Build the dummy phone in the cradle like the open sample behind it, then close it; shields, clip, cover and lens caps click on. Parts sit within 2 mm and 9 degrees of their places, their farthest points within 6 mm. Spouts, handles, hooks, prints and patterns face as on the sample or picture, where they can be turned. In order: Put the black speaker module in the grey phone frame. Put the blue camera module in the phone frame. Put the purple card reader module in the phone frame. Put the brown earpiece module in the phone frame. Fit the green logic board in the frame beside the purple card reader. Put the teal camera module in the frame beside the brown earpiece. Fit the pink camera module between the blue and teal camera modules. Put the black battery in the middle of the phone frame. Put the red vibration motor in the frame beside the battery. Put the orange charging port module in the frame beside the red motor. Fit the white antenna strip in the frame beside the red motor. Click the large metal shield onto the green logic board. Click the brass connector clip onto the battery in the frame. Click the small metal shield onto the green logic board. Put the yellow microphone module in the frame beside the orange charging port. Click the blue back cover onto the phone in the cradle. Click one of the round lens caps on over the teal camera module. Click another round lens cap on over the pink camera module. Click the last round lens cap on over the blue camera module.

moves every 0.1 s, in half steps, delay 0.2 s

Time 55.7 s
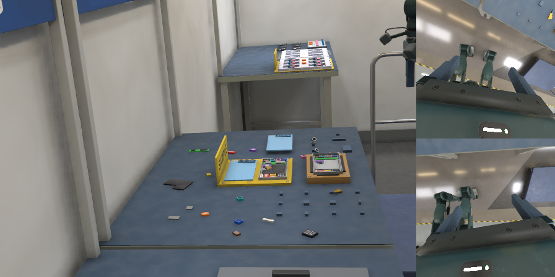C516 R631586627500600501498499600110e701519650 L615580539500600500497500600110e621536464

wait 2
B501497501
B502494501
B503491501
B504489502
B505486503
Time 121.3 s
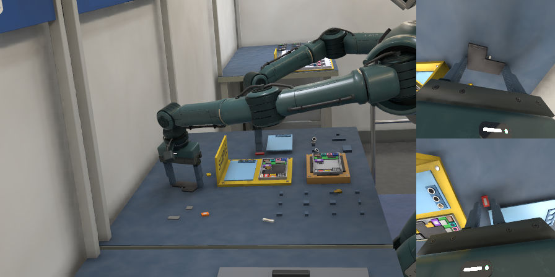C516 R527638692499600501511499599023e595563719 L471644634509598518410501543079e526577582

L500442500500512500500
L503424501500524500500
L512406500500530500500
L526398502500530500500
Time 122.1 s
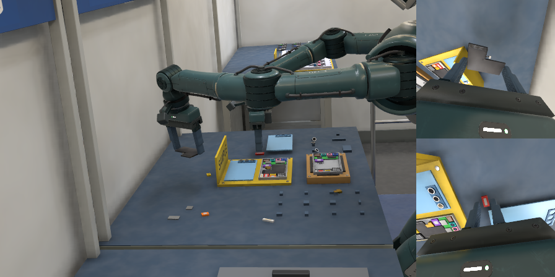C516 R527638692499600501511499599023e595563719 L477617635513598516424500565079e525565575

L617520507499530498500
L616522507501530497500
L616522507501530497500
L617522507499530498500
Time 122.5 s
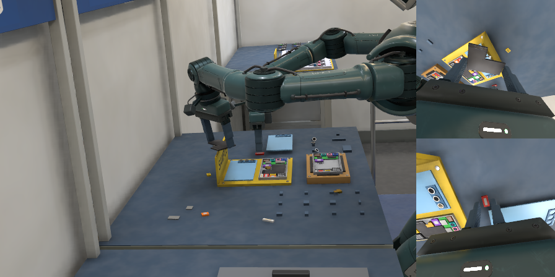C516 R527638692499600501511499599023e595563719 L500616637516598512441500580079e525564563

L616522507500530500500
L616522507499530498500
L616522507501530497500e498506517
L616522507501530497500
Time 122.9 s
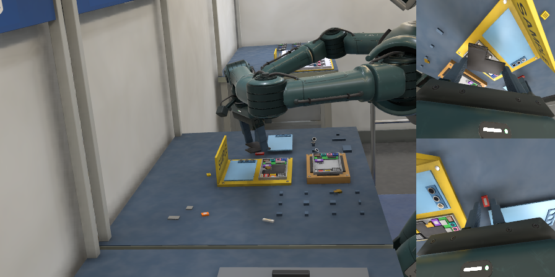C516 R527638692499600501511499599023e595563719 L525621638518598508461500592079e526567559

L613520507500530500500
L613520507500530500500
L609524507499530498500
L599528505499530498500
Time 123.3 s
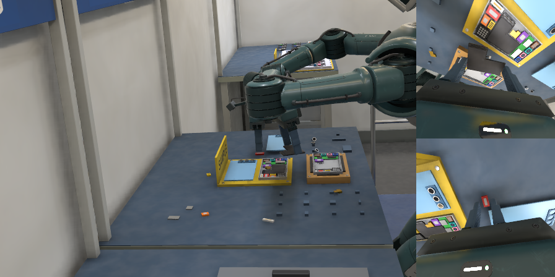C516 R527638692499600501511499599023e595564719 L550625640520598503483500598079e525568564

L573532504499530498500
L545534503502530499500
L521528500502520499500
L506518499
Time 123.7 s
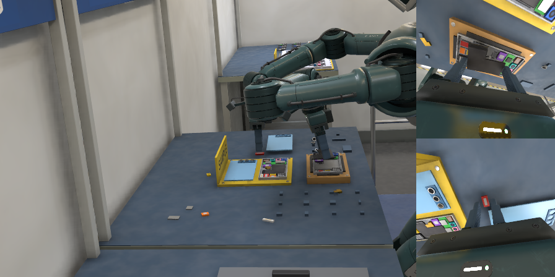C516 R527638692499600501511499599023e595564719 L571631642520598498506501600079e525573576

L498510501
L498504501
hold
hold
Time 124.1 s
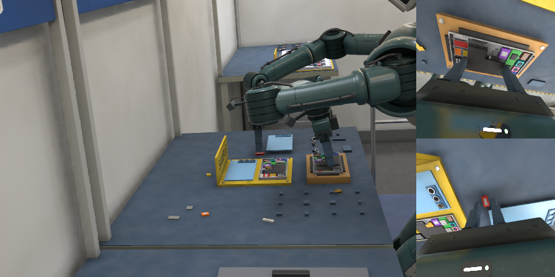C516 R527638692499600501511499599023e595564719 L574636642520598497515500599079e525575578

R500512500 L500504500
R500524500 L498508501
R500520500
R500508500 L500502500
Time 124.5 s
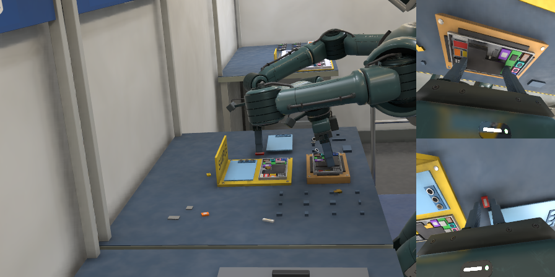C516 R527641692499600501511499599023e595565719 L574637642520598497514500599079e526576578

R500502500 L500502500
hold
hold
R500500500500500500487 L500500500500500500510
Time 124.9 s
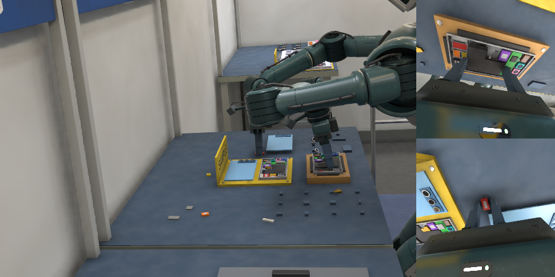C516 R527642692499600501511499599023e594566718 L573637642520598497514500599079e526576578

L500500500500500500505
hold
hold
hold
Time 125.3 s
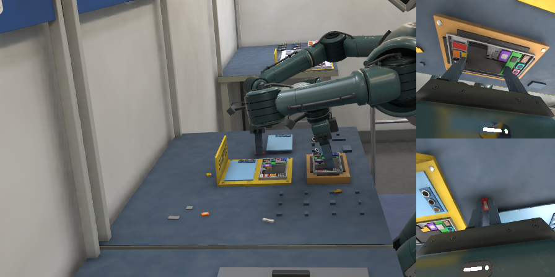C516 R527642692499600501511499599013e594566718 L573637642520598497514500599084e526576578

R500500500500500500496
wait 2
R500478500 L500488500
R502460495500498500500 L496478497500498500500
R514462476500484500500e502472504 L483472489499484503500
R528476455499470498500e505476504 L464472476500470504460
R535484440500460500500e500480500 L439482460500454504460
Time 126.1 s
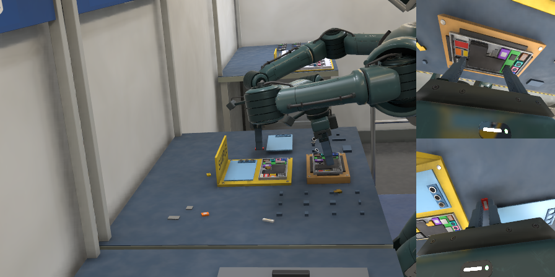C516 R527636691499600501509499600013e595564719 L573634641520598497512500599084e525575577

R540490431500454500500 L417496448498444505460
R540492428500452500500 L400502438498440505460
R542492427499452498500 L392506431498438505461
R543492429499454498500 L390508428497438506500
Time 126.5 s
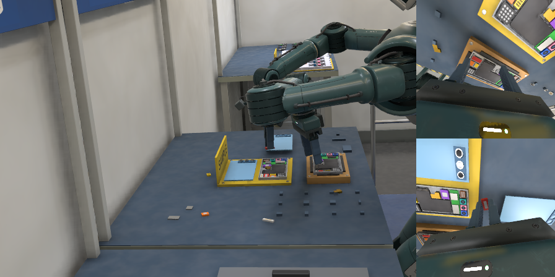C516 R535633678499600501478499597013e595559719 L558631632516599503476500597062e526571561

R541492430500454500500e488488482 L390510428495440507500e532488417
R541492430500452500500e486486478 L389508431494440506500e530490434
R543492429499452498500 L388508429494440506500e528490446
R540492428499454498500 L389510426494440506500
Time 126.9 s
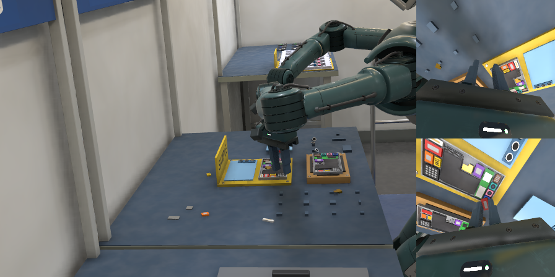C516 R545631660499600501441498581013e593557715 L530633614508599507430501572027e534569535

R541492430500454500500 L389508426494440506500
R541492430500452500500 L389508426493440504500
R543494429500452500500e479492457 L392508427494440501500
R543500429500454500500 L400510434494440501500
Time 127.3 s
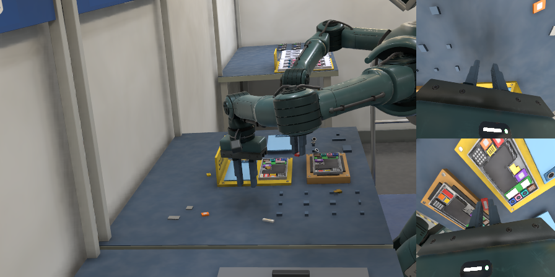C516 R553630646499600501419498558013e590556711 L509635599503600505408501538027e538568529

R541504432500454500500 L414512442492442502500
R530514447499460498500 L433514457494452501500
R519524464499468498500 L455516472496466500500
R509524484500482500500 L477516487496482502500
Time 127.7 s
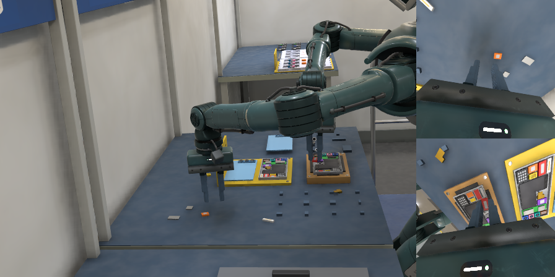C516 R563631630499600501403499523013e585557699 L487638584501600500400501491027e537569529

R503516496 L492514498
R500508500
L500502500
hold
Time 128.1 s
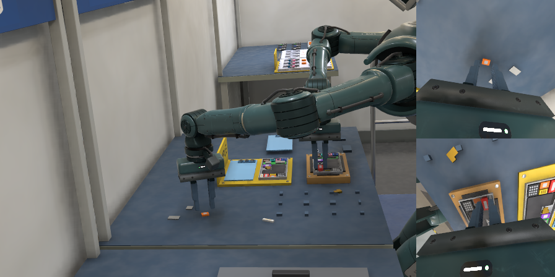C516 R564634628499600501401499515013e584559697 L484640582501600499402500483027e537570530

hold
R500506500 L500512500
R501514502 L500522500
R500512500 L500518500
R500506500 L500508500
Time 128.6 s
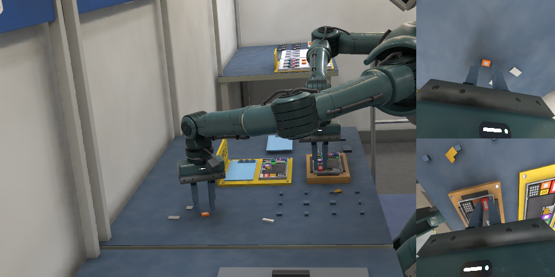C516 R564636628499600501401499515013e584559697 L484642582501600499401500483027e537570531

L500504500
hold
hold
R500500500500500500510 L500500500500502500487
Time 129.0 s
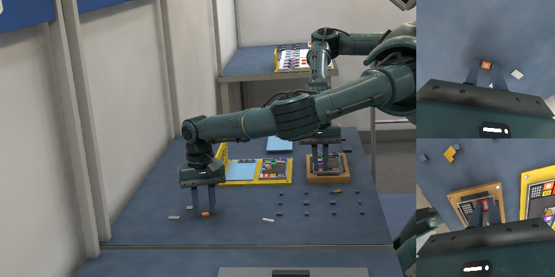C516 R564637628499600501401499516013e584560697 L484644582500600499401500483027e537571531

R500500500500500500503
hold
hold
R500500500
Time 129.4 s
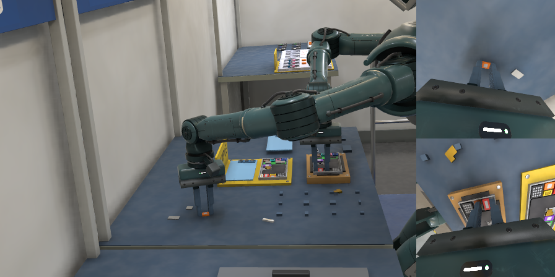C516 R564637628499600501401499516016e584560697 L484644582500600499401500484017e536571531

L500500500500500500495
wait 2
R500490500 L507488505
R500478504 L519478510
R505474527 L541476521500504500500
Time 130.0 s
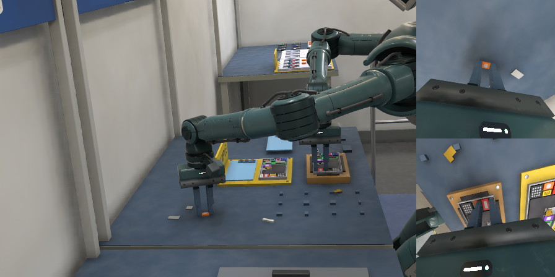C516 R564636628499600501401499516016e584560697 L485643582500600499401500484017e537571531

R512478551e522476549 L564480533500508500500e512486484
R516482580e535476572 L589484547500510500500e507488487
R520484599e550480591 L605486554502510499500
R520484608e561484592 L613486557501510497500
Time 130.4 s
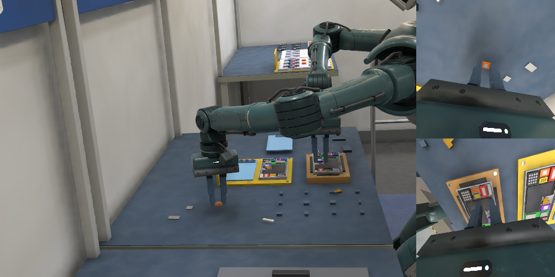C516 R566631639499600501401498515016e588555707 L498639589500600499401499489017e538569528

R520482612e572482590 L614484559499510498500
R522484611e579486587 L612486560500510500500
R522484611e583488578 L612486560502510499500
R522484611e591492571 L613488557501510497500
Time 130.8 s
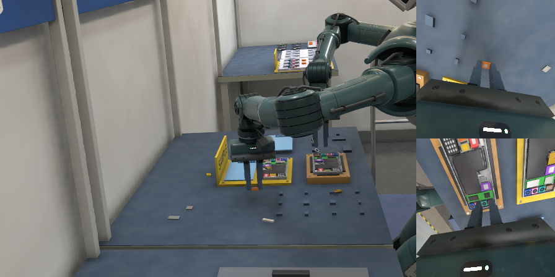C516 R570628660499600501401498515016e599553723 L519636601499600499400499496017e538569528

R519484610e596492564 L613486557499510498500
R519484606 L611486558499510498500
R517484598 L609488557500510500500
R515490578 L603494551500510500500
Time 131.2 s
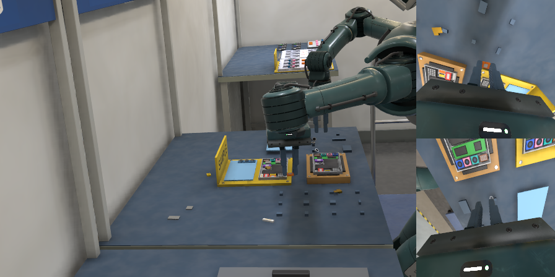C516 R575624685499600501401499515016e619551739 L544633614499600499400499503017e532569538

R510494556500500500500 L588500545499510498500
R505494534 L564512533501510497500
R502496520 L539522522502510499500e495514546
L518524508e499506523
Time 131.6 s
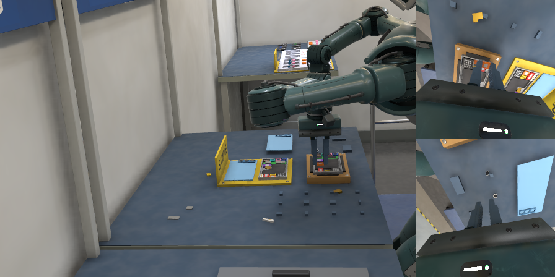C516 R578622701499600501401499515016e636552746 L566632626499600499401499512017e526573563

L504516503e500506504
L498508501
hold
hold
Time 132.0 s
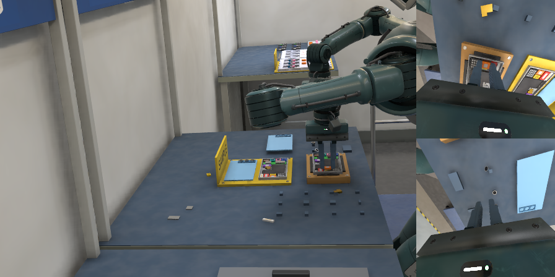C516 R578621702499600501401499515016e637552746 L568636627499600500401500514017e525574565

hold
L500502500
L501504497
L501504497
L500504500500500500510
L500502500500500500505
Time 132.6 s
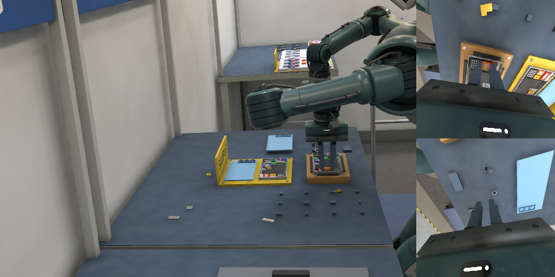C516 R578621702499600501401499515016e637552746 L569637627499600500401499515017e525574565

hold
L500500500
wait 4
L500490500
L498480496500498500500
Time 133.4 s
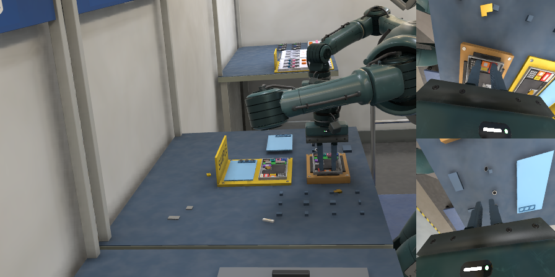C516 R578621702499600501401499515016e637552746 L569637627499600500401499514022e526575565

L483482477500484500500
L467488456500470500494
L450496434499460498500
L438502420499456498500
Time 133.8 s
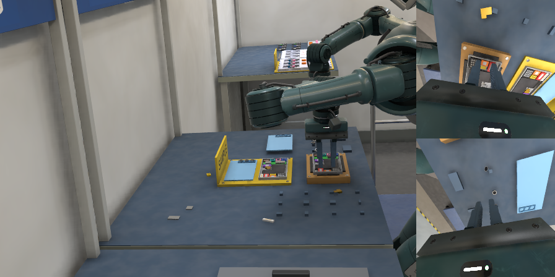C516 R578622702499600501401499515016e637552746 L566634623499600500400499506021e526572557

L431506410500454500500
L426506406498454501500
L425506404498454501500
L424506402498454501500
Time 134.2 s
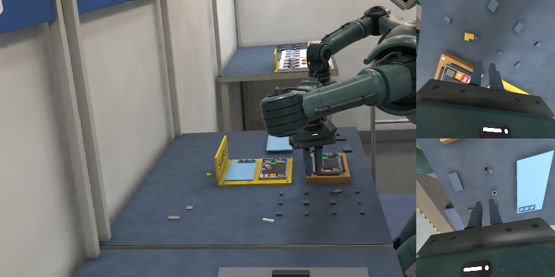C516 R578621702499600501401499515016e637552746 L552634605500600500404500473016e538570529

L424506402500456500500
L425506404500456500500
L429508411498454501500
L435510419498454501500
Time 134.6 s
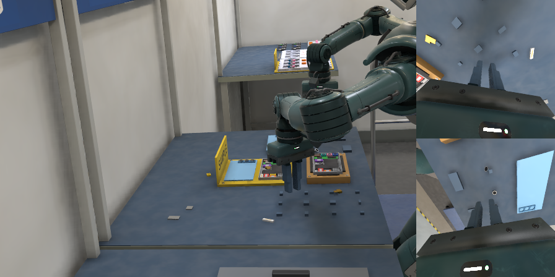C516 R578621702499600501401499515016e637552746 L535636583501600499418500442016e555567510

L450512438498460501500
L467514456498468501500
L483514477500482500500
L493512492
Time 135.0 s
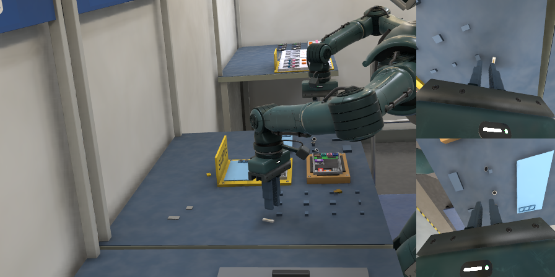C516 R578621702499600501401499515016e637552746 L524638568501600499439500421016e562566506

L499508498
L500504500499500503500
hold
L501500502500500500500
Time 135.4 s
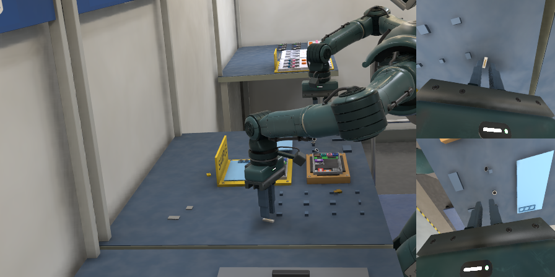C516 R578621702499600501401499515016e637552746 L522640565501600499445500416016e562566505

hold
hold
hold
L500510500
L498522501
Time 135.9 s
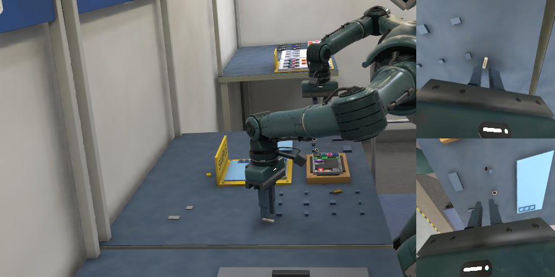C516 R578621702499600501401499515016e637552746 L522640565500600499445499416016e562566505

L499518498
L500510500
hold
hold
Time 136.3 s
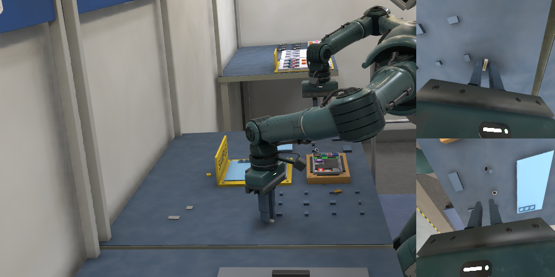C516 R578621702499600501401499515016e637552746 L522643565501600499445499416016e561566506

L500498500500500500490
hold
hold
hold
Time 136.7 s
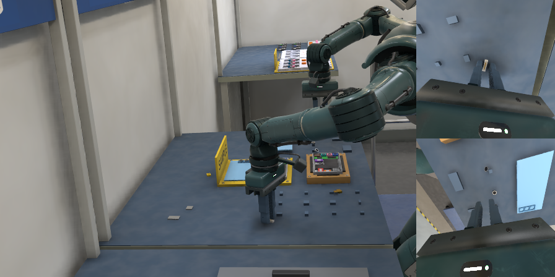C516 R578621702499600501401499515016e637552746 L522644565501600499445499416008e561566506

hold
L500500500500500500497
hold
L500500500500500500506
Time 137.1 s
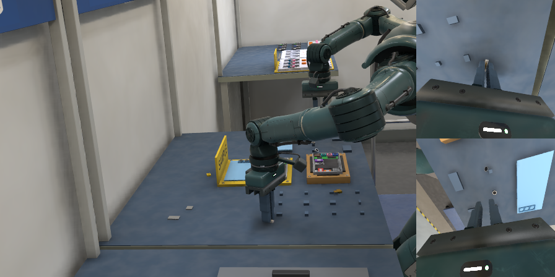C516 R578621702499600501401499515016e637552746 L522644565500600499445499416006e561566506

hold
hold
hold
L501486502
L506472511500502500500
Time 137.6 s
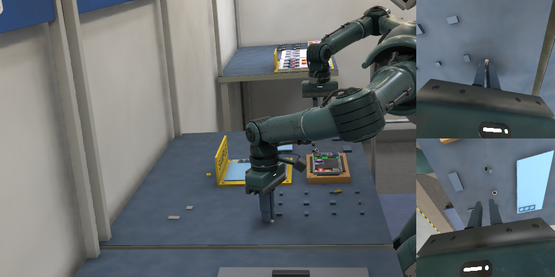C516 R578621702499600501401499515016e637552746 L522644565500600499445499416006e561566506

L519470531500516500500
L525478537500520500500
L514490522500512500500
hold
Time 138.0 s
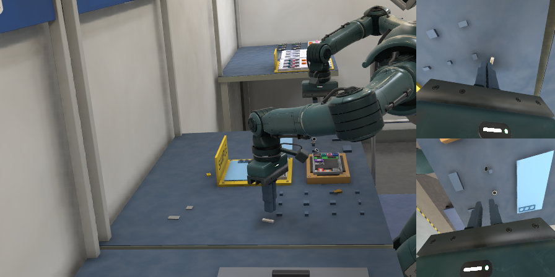C516 R578621702499600501401499515016e637552746 L524638569500600499439499421002e561566506

hold
L493498488500494500514
L485498476500488500500
L482504471500486500500
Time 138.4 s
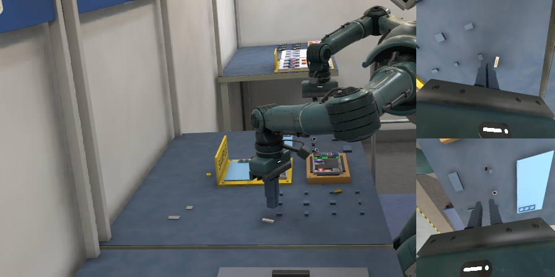C516 R578621702499600501401499515016e637552746 L525638571500600499437499422002e560566507

L484510475500488500500
L490514485
L497514495
hold
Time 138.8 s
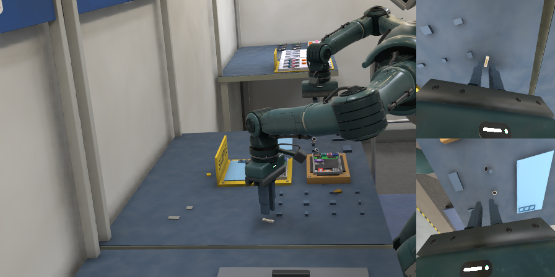C516 R578621702499600501401499515016e637552746 L522639565500600499445499417016e563565505

L500502500500498500500
hold
hold
hold
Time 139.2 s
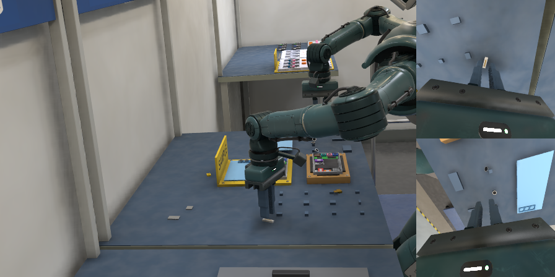C516 R578621702499600501401499515016e637552746 L522640565500600499445499416016e562566505

L499512498
L499522498
L499520498498500501500
hold
L500502500
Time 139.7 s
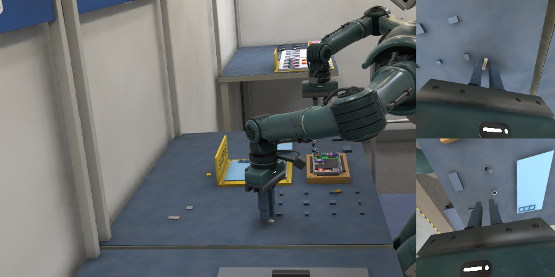C516 R578621702499600501401499515016e637552746 L521643564500600498445499416016e562566506

hold
L500500500500500500491
hold
hold
hold
